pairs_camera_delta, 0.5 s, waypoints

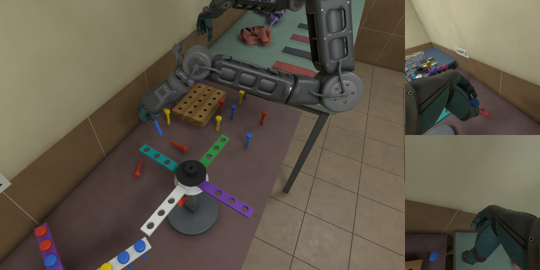R 11 -459 1164, -2 68 73, -52 -63 57, 60, tips 15 9 124, 21 84 125, 4 84 125, -12 85 122. L -151 -66 756, -25 41 88, 78 -46 44, 19, tips 15 -30 124, 24 -65 125, 6 -64 125, -10 -43 56. Base. Camera 797, 2 -67 -74

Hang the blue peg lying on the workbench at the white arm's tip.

R: position x=+0 y=+0 z=+0 thumb thumb_x=+1 thumb_y=+0 thumb_z=+0 index index_x=+0 index_y=+0 index_z=+0 middle middle_x=+0 middle_y=+0 middle_z=+0 ring ring_x=+0 ring_y=+0 ring_z=+0 | L: position x=-5 y=+15 z=-57 rotation rx=+14.2 ry=-16.7 rz=+1.9 grip=-15 thumb thumb_x=+1 thumb_y=-7 thumb_z=-1 index index_x=-1 index_y=+5 index_z=-1 middle middle_x=+0 middle_y=+3 middle_z=-1 ring ring_x=+0 ring_y=+1 ring_z=+1 | base forward=+0 left=+0 turn_left=+0.0
